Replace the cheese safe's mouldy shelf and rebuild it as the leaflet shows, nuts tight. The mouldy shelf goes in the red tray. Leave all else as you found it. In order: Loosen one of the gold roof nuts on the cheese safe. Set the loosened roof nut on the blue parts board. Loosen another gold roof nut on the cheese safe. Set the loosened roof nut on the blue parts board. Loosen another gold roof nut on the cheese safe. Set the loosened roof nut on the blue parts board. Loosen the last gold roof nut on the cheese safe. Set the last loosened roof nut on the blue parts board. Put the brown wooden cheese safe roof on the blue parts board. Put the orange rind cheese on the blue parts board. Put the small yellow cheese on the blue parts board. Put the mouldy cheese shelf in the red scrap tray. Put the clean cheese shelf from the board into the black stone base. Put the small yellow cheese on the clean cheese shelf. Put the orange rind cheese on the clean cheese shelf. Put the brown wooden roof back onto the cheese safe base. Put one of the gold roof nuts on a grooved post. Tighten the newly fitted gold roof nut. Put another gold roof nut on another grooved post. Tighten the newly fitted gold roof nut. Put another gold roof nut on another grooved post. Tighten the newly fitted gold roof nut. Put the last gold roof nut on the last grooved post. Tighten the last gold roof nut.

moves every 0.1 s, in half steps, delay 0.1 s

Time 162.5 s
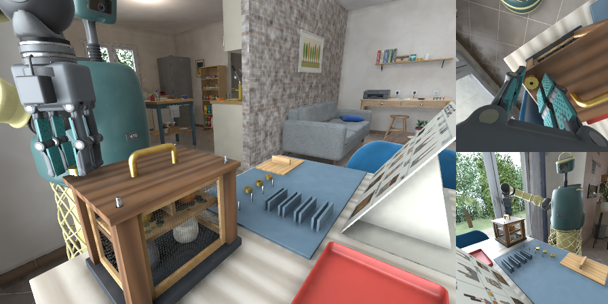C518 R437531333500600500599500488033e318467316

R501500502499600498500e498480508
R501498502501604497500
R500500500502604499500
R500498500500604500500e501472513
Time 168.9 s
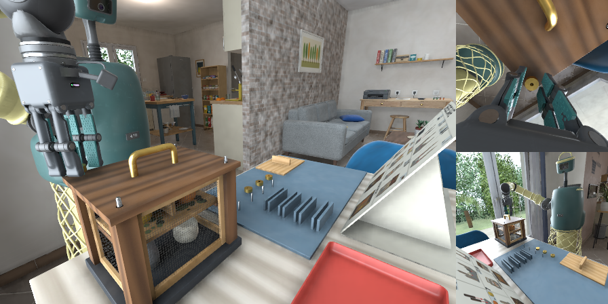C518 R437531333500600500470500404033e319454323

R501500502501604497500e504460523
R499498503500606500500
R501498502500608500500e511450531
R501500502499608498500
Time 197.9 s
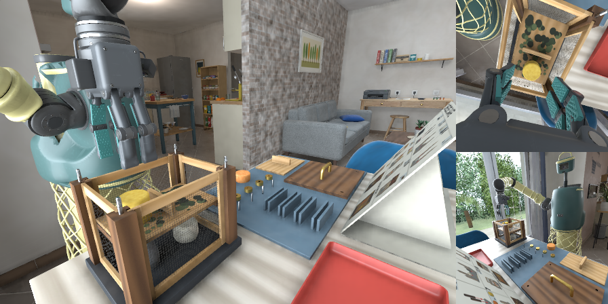C518 R460527330500600501576500435072e342445325

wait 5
R501498502
hold
hold
hold
R501520502500500500496
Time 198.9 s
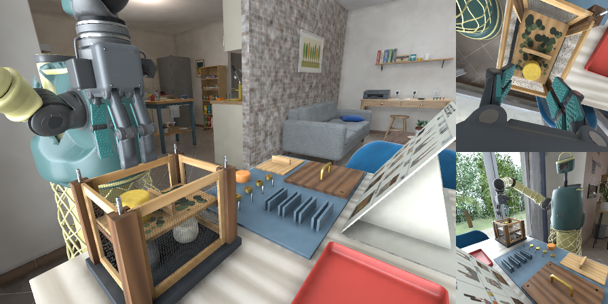C518 R460527330500600500576500435072e342445325

R501544502
R502564499
R500572500e514522485
R501568502e514522485
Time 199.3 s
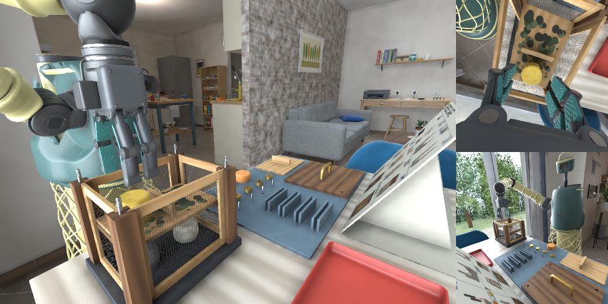C518 R460538330500600500576500435068e344448323

R501558502e512518489
R499546503e509514492
R500532500e506510494
R500516500e504506495
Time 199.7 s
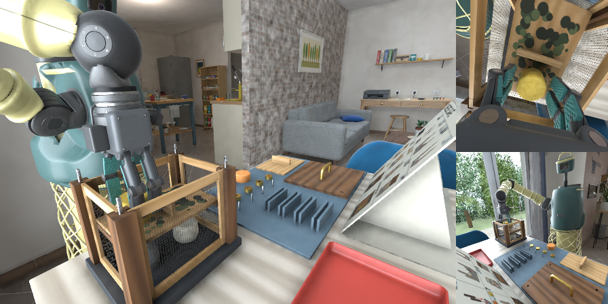C518 R460550330500600500576500435068e347451321

R501506502
R501502502
hold
hold
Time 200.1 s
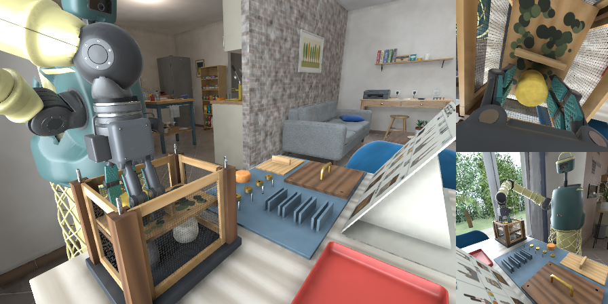C518 R460552330500600500576500435068e347452321

hold
R500498500500500500475
hold
hold
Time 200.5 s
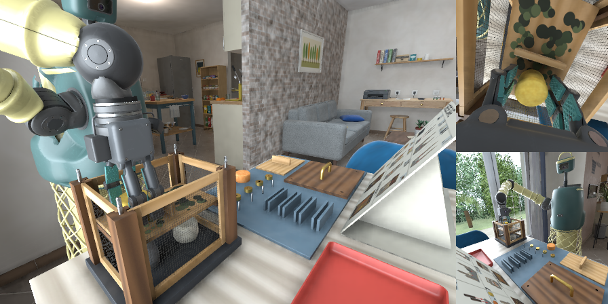C518 R460551330500600500576500435048e347452321

hold
hold
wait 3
R499472503
R499440503
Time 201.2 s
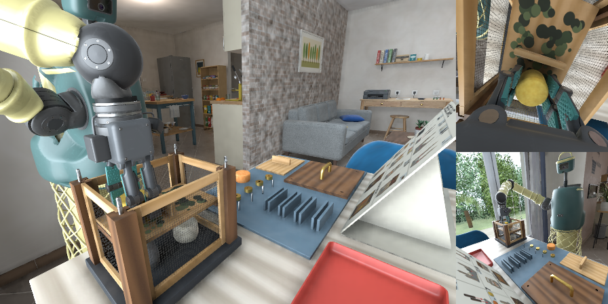C518 R460551330500600501576500435047e347452321

R499414503e481478515
R501404506e482476517
R508416523e498470520
R519432542e516464523
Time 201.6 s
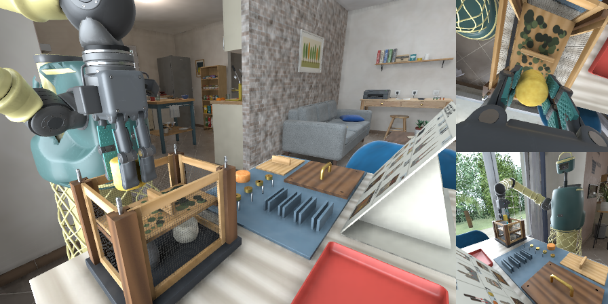C518 R460531332501600501576500435047e343445325

R532462567e535464526
R539488588e553464528
R541500596e560466528
R543500595e561468530
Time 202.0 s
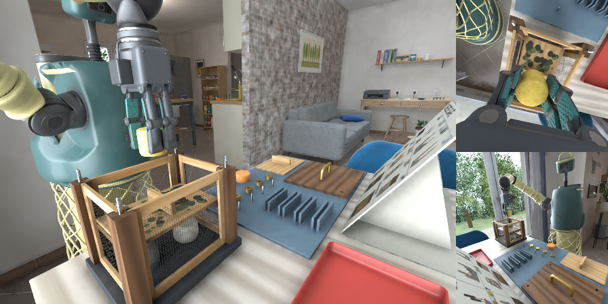C518 R468526349500600500576500435047e353437331

R543502595e563472533
R543502595e564472535
R543500595e565474537
R541504596e566476538
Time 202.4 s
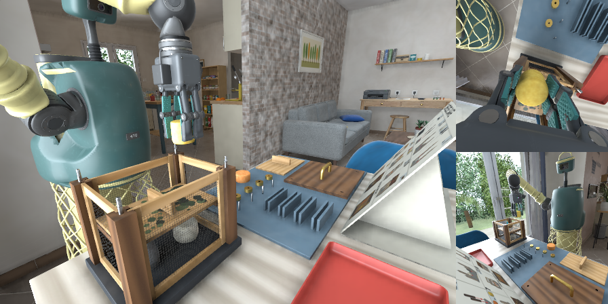C518 R478526370500600500576500435047e368430339

R542518593e570482538
R542532589e574488536
R537550580e574496533
R532564572e574504529
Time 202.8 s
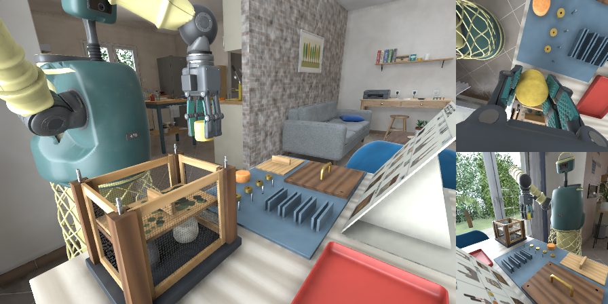C518 R487532389499600500576500435047e384427348

R529576562e575512526
R526584554e574518525
R522588550e574522524
R520588546e574524525
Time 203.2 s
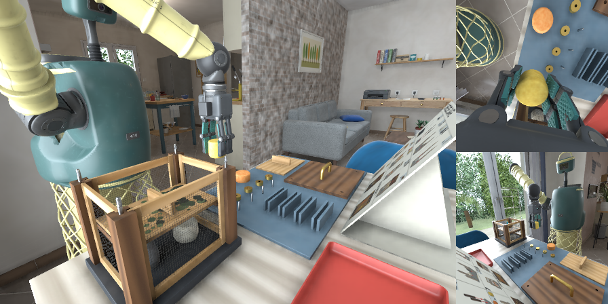C518 R492548400499600500576500435047e397429353

R517592538e570530522
R513594527e566534518
R508584514e553532511
R502566503e538526506
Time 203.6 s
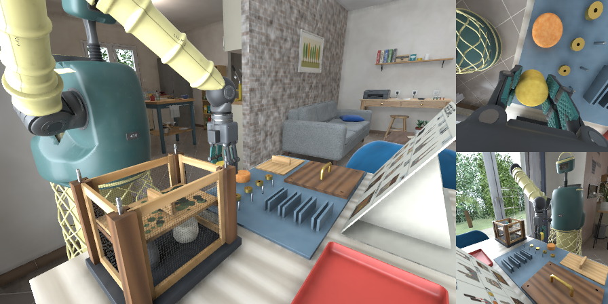C518 R495568408499600500576501435047e413435358

R500546500
R499530498
R500514500
hold
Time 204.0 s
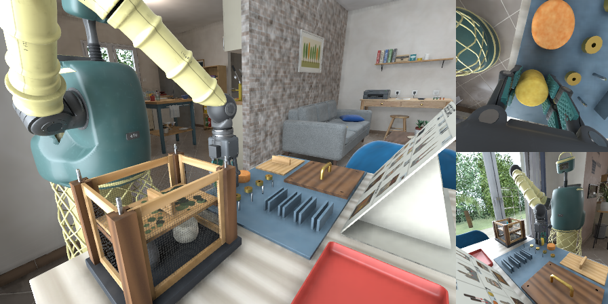C518 R495577408500600500576500435047e419439359

R500502500
hold
R500502500500500500519
hold
hold
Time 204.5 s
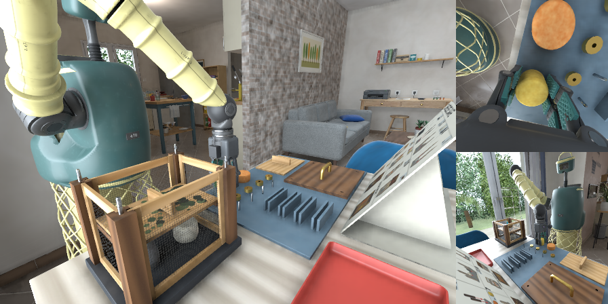C518 R495577408500600500576500435063e420440359

hold
R500494500
R500472500
R498444497500504500500
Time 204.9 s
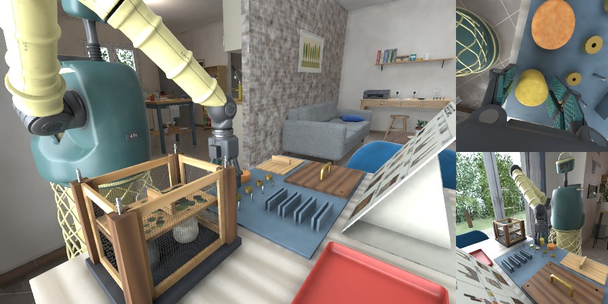C518 R496575408500600500576500435066e418438359

R493420488500514500500e449466492
R489408476500524500500e437460490
R485408462500536500500e430456494
R482410453500544500500e426454499
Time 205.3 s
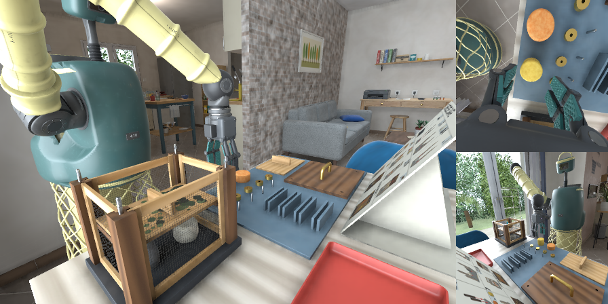C518 R494559404500600500566500425066e409432358

R478412450500548500500e427456501
R479414447498550501500e429458504
R478418441498552501500
R474426434501554502500
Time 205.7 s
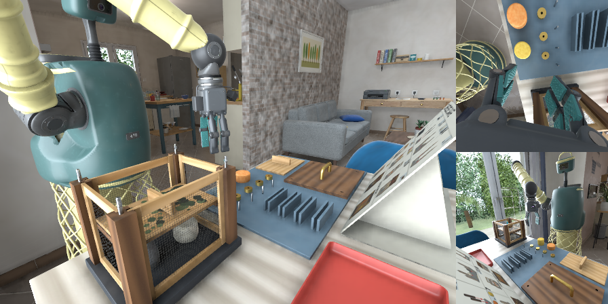C518 R489537391501600500530500405066e388420358

R469442426501556502500
R466458413498556501500e438480501
R465476407498554501500
R463488404500552500500
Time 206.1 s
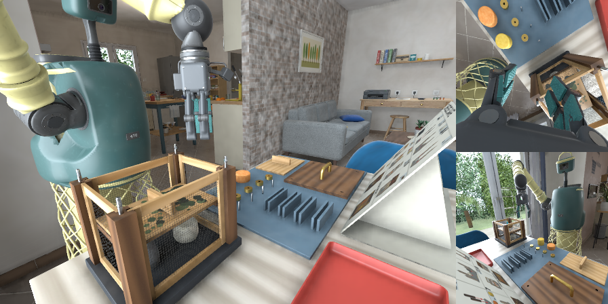C518 R481527373500600500488500401066e374416358

R461496405500550500500
R461500405498550501500e461496492
R462500406498548501500
R466500409498546501500
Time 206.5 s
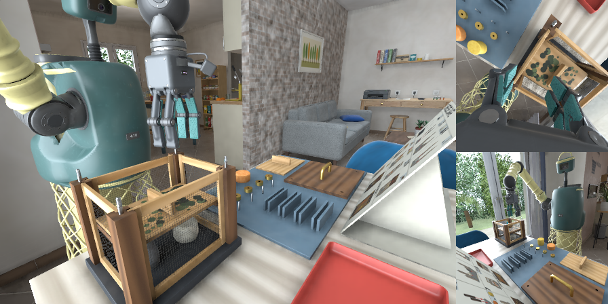C518 R472527351501600501452501412066e364415356

R472500426498538501500
R479500447498528501500e486500499
R489500472498514501500
R497500490498504501500
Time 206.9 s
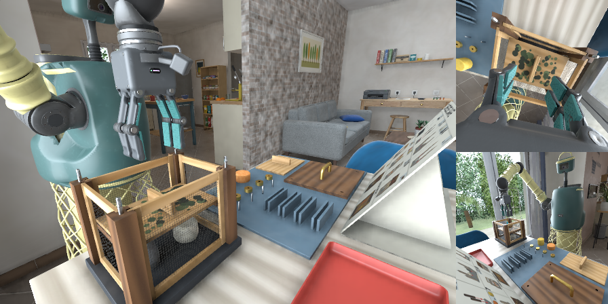C518 R467527339500600501434501425066e360415355

hold
hold
hold
hold
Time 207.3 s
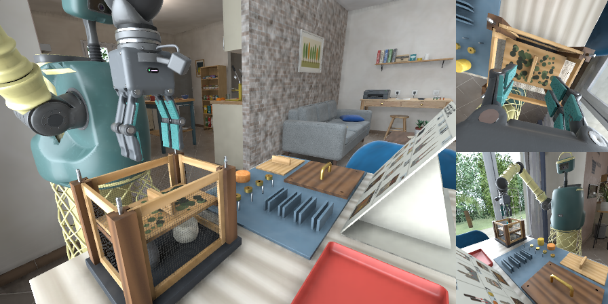C518 R468527339500600500434500425066e361415356

hold
R501530502500500500470
R500562500
R501584497e532520479
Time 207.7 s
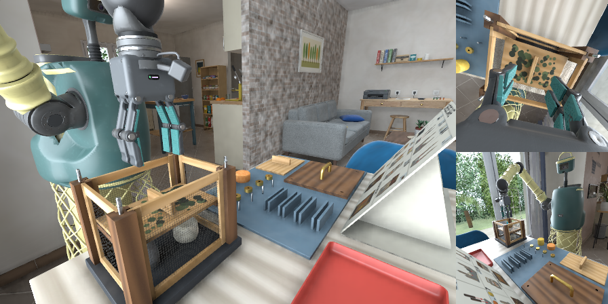C518 R468534339500600500434500425054e364416355

R501588497e535524477
R500572500e532520484
R499548503
R499524503
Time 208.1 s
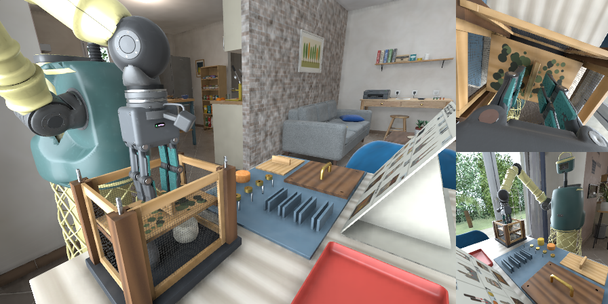C518 R468549339500600500434500425036e371420351

R498510501
R500502500
hold
hold
R501498502500500500464
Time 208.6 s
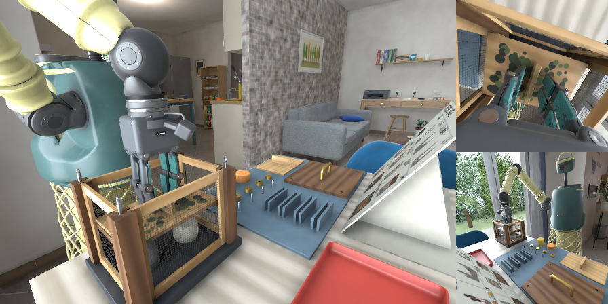C518 R467551339500600500434500425036e371420351

hold
hold
hold
hold
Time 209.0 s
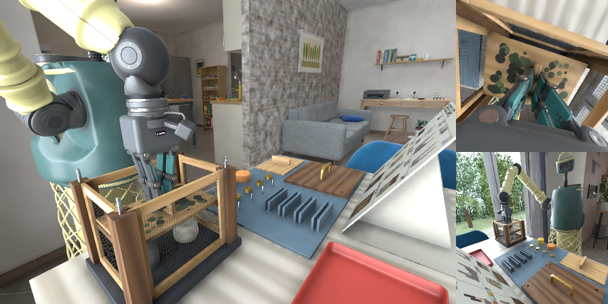C518 R468551339500600500434500425009e371420351

hold
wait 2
R500474500
R500448500
R498432501e467484510
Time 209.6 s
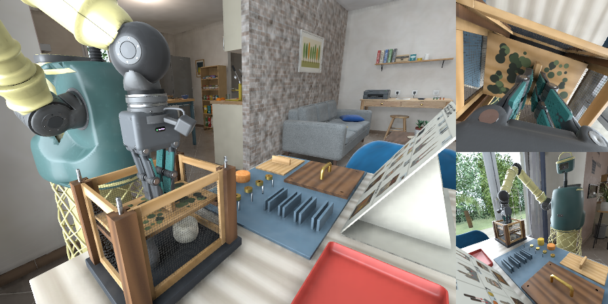C518 R468545339500600500434500425009e369419352

R499430503e467486510
R501430502e470484512
R503430501e476484514
R511430496e486488512
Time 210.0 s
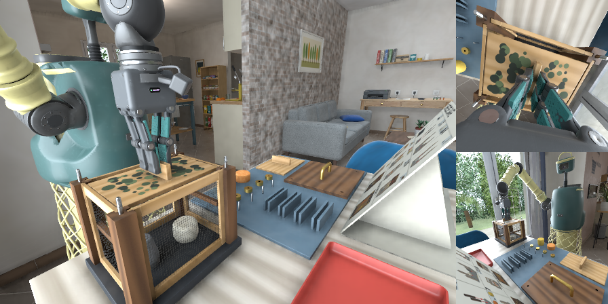C518 R468530339500600500434500425009e362415355

R528436489e505494509
R561462477e541508499
R587488466e576522491
R597502461e588530489
